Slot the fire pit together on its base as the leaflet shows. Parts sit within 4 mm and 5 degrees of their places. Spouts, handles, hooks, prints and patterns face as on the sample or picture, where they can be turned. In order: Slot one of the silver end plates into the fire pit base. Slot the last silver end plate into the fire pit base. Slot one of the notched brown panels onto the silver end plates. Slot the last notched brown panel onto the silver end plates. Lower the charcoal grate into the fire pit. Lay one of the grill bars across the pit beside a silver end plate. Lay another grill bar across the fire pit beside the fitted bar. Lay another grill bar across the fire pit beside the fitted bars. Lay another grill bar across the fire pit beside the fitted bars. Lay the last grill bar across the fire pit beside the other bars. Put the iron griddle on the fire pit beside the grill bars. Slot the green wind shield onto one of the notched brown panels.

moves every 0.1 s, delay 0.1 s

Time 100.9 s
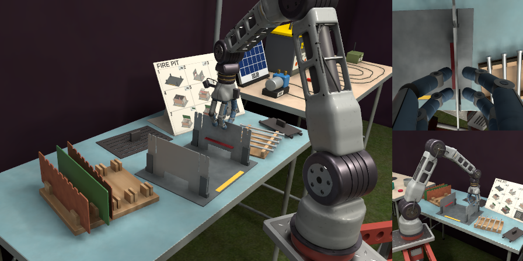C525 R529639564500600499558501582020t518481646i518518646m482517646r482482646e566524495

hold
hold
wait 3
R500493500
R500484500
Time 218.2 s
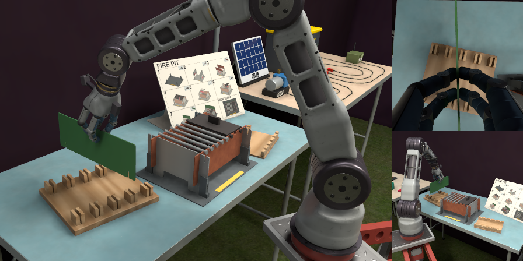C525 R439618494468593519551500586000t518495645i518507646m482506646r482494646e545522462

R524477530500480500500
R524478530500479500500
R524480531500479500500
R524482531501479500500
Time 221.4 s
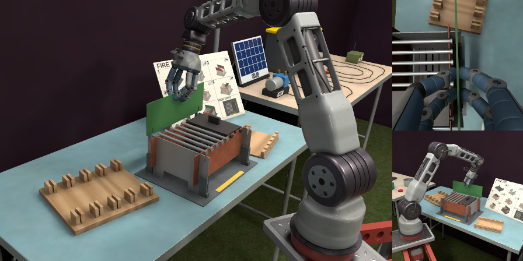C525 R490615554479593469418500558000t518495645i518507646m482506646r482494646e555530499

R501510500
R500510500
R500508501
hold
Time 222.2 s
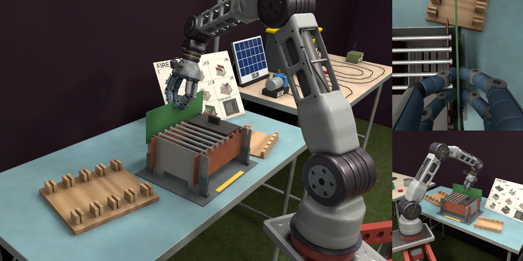C525 R490621554478592469418500558000t518495645i518507646m482506646r482494646e555531500

R500502501
R501505501
R501505500
R501506500
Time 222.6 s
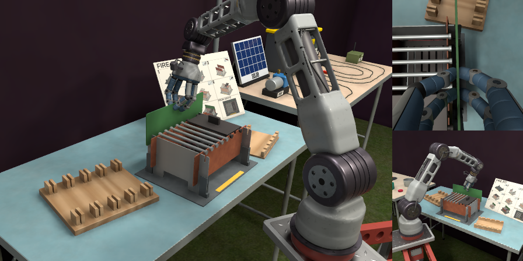C525 R490623554478592469418500558000t518495645i518507646m482506646r482494646e554531501

R500504501
R500501501
hold
R501499501
hold
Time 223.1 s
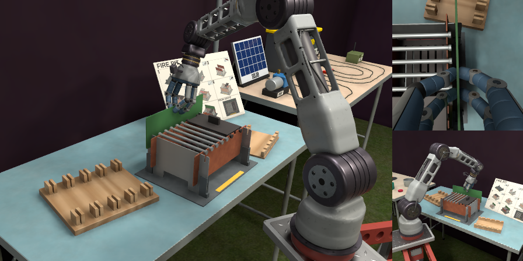C525 R490625553478593469418499558000t518495645i518507646m482506646r482494646e554531501

hold
R500498500
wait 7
R500500500t500518489i500470481m500471482r500529482
Rt500505497i500491496m500491496r500509496
R500501501t500499500i500501500m500501500r500499500
Rt500499500r500499500
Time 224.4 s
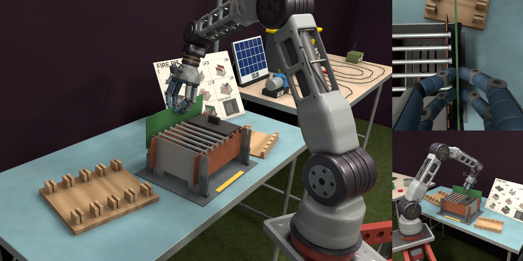C525 R489625553478593470418499558000t518493646i518508646m482507646r482492646e554531501

Ri500501500m500501500
Rt500499500i500501500m500501500r500500499
Rt500498500i500502500m500503500r500498500
Rt500492500i500508500m500507500r500492500
Rt500491500i500509500m500509500r500489500
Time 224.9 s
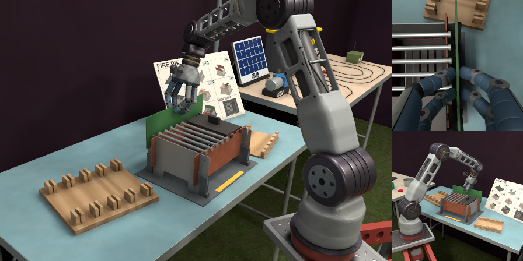C525 R490625553478593469418499558004t518490646i518510646m482510646r482490646e554531501

Rr500492500
Rr500496500
Rt500499500
Rt500499501
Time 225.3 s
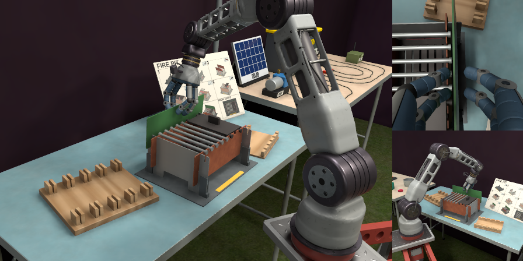C525 R490625553478593469418499558020t518482646i518518647m482518646r482481646e554531501

hold
hold
hold
R500494500t500498500i500503500m500503500r500498500
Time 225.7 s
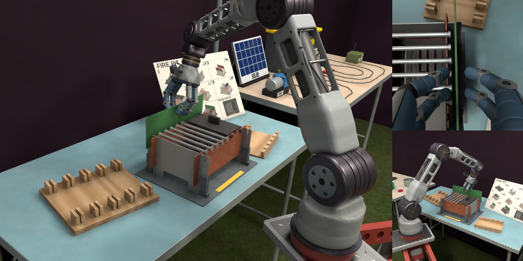C525 R490625553478593469418499558021t518481647i518519647m482518646r482481646e554531501

R501487500t500494500i500506500m500506500r500494500
R501476500t500491500i500509500m500509500r500491500
R502467498t500490500i500510500m500510500r500490500
R507459493
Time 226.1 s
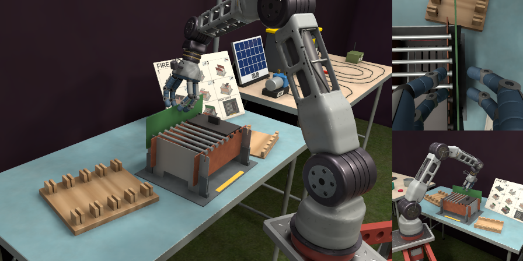C525 R490619553478593470418499558036t518474647i518525647m482525646r482475646e555529499

R513456487
R517461483
R518470482
R515480485
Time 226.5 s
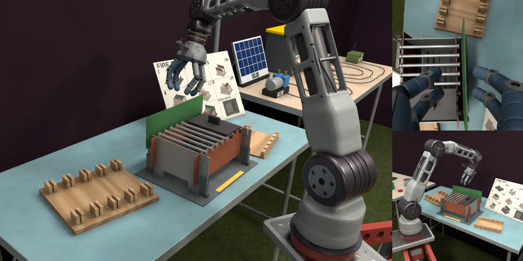C525 R495602548478593470418499558046t518469647i518531647m482531646r482469646e562523490

R510487491
R505494496
hold
hold
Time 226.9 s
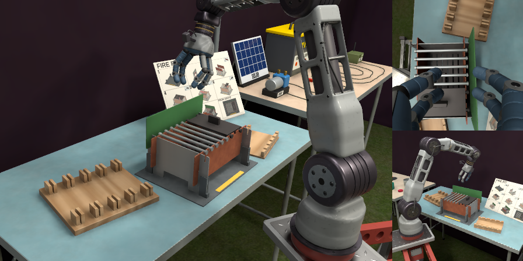C525 R498597544478593470418499558046t518469647i518531647m482531646r482469646e564521487

hold
hold
hold
hold
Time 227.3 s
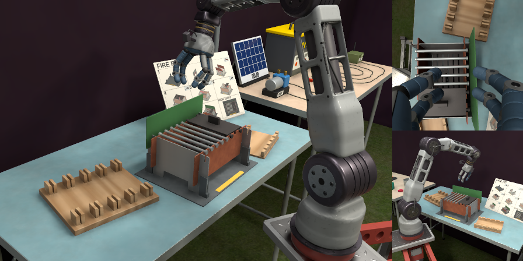C525 R498598545478593469418499558046t518469647i518531647m482531646r482469646e564521487

hold
hold
hold
hold
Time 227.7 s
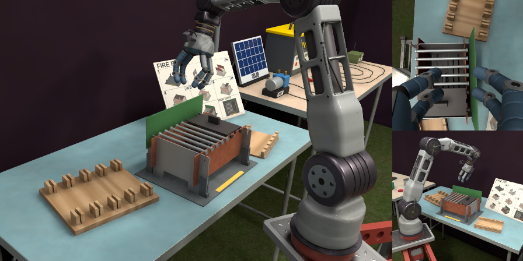C525 R498598545478593469418499558046t518469647i518531647m482531646r482469646e564521487

done
